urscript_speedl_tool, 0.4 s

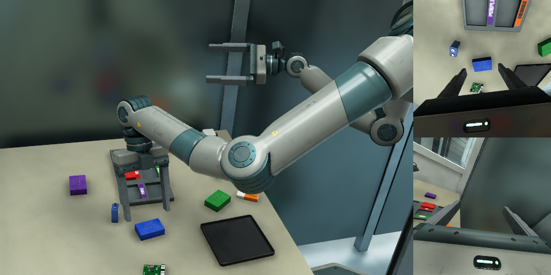R 75 675 1484, -99 10 6, 3 -33 94, 128. L -72 884 1022, 16 94 -30, 89 0 46, 95. Camera 945, 5 54 84, 100 -9 0

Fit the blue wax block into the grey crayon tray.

speedl(in_tool([0.000, 0.000, 0.000, 0.00, 0.00, 0.00]), a=5) # right
rq_move(0) # right
speedl(in_tool([0.004, 0.000, 0.016, 0.02, 0.01, 0.01]), a=5) # left
rq_move(76) # left
